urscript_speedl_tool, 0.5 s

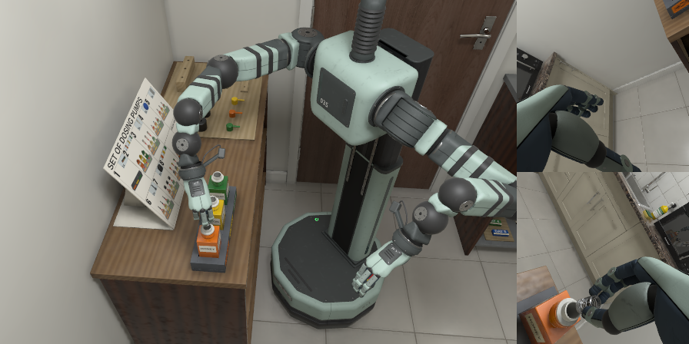R -134 868 657, 0 100 0, 28 0 -96, 13, tips 13 25 104, 20 50 105, 5 51 105, -8 35 50. L 266 875 490, -1 100 -1, 87 1 50, 81, tips 13 10 103, 18 -89 104, 3 -89 105, -11 -90 102. Base. Camera 1067, 0 73 69, 100 0 0

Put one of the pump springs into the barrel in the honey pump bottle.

speedl(in_tool([0.001, -0.003, 0.000, 0.00, 0.00, 0.00]), a=5) # right
rq_move(255) # right
set_thumb([0.002, 0.012, -0.004]) # right
set_index([-0.001, -0.006, -0.001]) # right
set_middle([0.000, -0.005, -0.003]) # right
set_ring([0.000, 0.002, -0.004]) # right
speedl(in_tool([0.000, 0.000, 0.000, 0.00, 0.00, 0.00]), a=5) # left
rq_move(0) # left
set_thumb([0.000, 0.000, 0.000]) # left
set_index([0.000, 0.000, 0.000]) # left
set_middle([0.000, 0.000, 0.000]) # left
set_ring([0.000, 0.000, 0.000]) # left
set_base([0.000, 0.000, 0.000])
